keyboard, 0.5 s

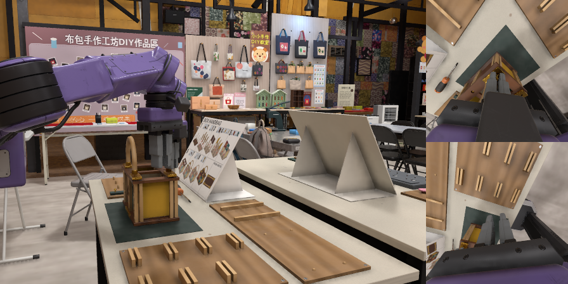R -117 154 793, 0 100 0, -63 0 -77, 15. L -118 200 995, 0 100 0, -56 0 -83, 8. Base. Camera 363, 0 14 99, 100 0 0

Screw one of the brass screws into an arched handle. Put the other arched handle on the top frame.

L> d1 f2 x8
